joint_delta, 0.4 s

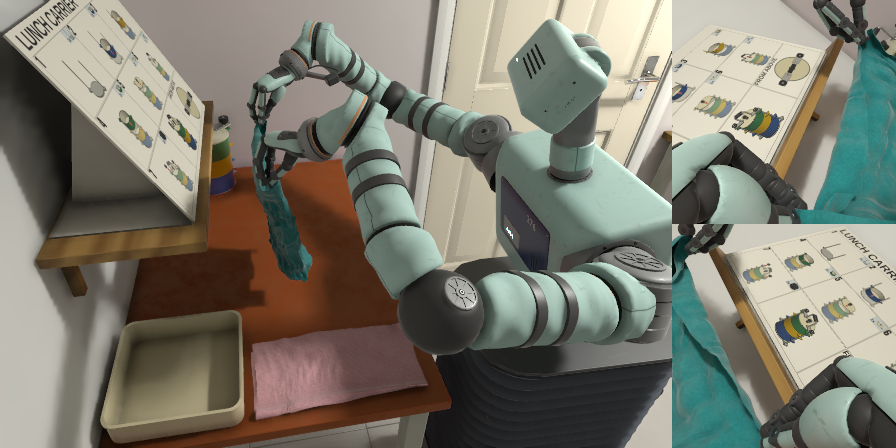R joints 66 77 -12 98 112 -83 22, 583 -297 344, 36 13 -93, 75 55 37, 0, tips 12 36 106, 17 41 105, 3 39 106. L joints 108 40 -55 97 83 -87 71, 568 -61 346, 36 -12 -92, -74 56 -36, 0, tips 10 -34 105, 17 -40 105, 3 -40 106. Torso joints 176. Base. Camera 551 629 753, -11 -80 -59, -99 13 1

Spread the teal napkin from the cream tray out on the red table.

R500503493507472510531501t502514495i499494498m501495497 L445510561457585603239500t503485495i500509496m501506497 B500500500
